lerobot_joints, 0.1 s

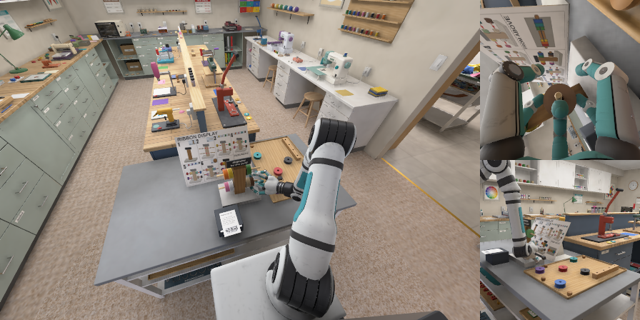R joints 36 50 121 98 72 83, 558 -69 89, 70 65 -29, -71 65 -26, 57, tips 0 -53 147, 50 -17 147, 21 28 148, 13 -17 94, -34 -11 148. Torso joints 675. Base. Camera 20 163 844, 67 -20 -71, -28 -96 0
{"j1.pos": 35.9, "j2.pos": 50.4, "j3.pos": 120.9, "j4.pos": 98.3, "j5.pos": 71.5, "j6.pos": 83.3, "grip.pos": 36, "thumb_x.pos": 0.0, "thumb_y.pos": -53.0, "thumb_z.pos": 146.9, "index_x.pos": 50.3, "index_y.pos": -16.6, "index_z.pos": 146.6, "middle_x.pos": 20.6, "middle_y.pos": 28.4, "middle_z.pos": 147.8, "ring_x.pos": 12.5, "ring_y.pos": -17.0, "ring_z.pos": 93.6, "little_x.pos": -33.9, "little_y.pos": -10.5, "little_z.pos": 147.8, "t1.pos": 675.3, "forward.pos": 0.0, "left.pos": 0.0, "turn_left.pos": 0.0}

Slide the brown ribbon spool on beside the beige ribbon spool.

{"j1.pos": 35.8, "j2.pos": 50.4, "j3.pos": 120.9, "j4.pos": 98.3, "j5.pos": 71.6, "j6.pos": 83.3, "grip.pos": 36, "thumb_x.pos": 0.0, "thumb_y.pos": -53.4, "thumb_z.pos": 147.1, "index_x.pos": 50.6, "index_y.pos": -16.6, "index_z.pos": 146.6, "middle_x.pos": 22.8, "middle_y.pos": 31.3, "middle_z.pos": 147.8, "ring_x.pos": 12.6, "ring_y.pos": -17.0, "ring_z.pos": 93.3, "little_x.pos": -37.9, "little_y.pos": -11.5, "little_z.pos": 147.8, "t1.pos": 675.3, "forward.pos": 0.0, "left.pos": 0.1, "turn_left.pos": 0.0}
